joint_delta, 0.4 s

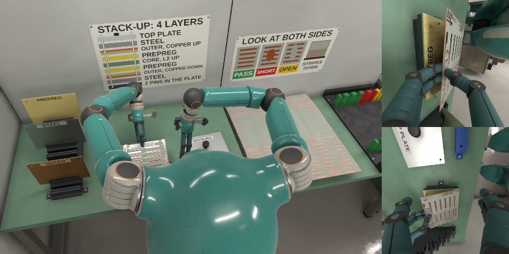R joints 87 31 -64 112 85 -89 -88, 342 50 185, -1 18 -98, -100 -8 -1, 126, tips 0 -75 146, 12 74 147, -12 74 147. L joints 84 42 -88 57 -56 108 -142, 414 210 102, -73 -7 -68, -67 -8 74, 0, tips 0 6 145, 12 -8 147, -12 -8 146. Torso joints 478. Base. Camera -394 135 1115, 65 -11 -75, -13 -99 3

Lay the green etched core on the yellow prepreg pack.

Ri500500500m500500500 L492483497470489497482500t500490496i500511494m500511495
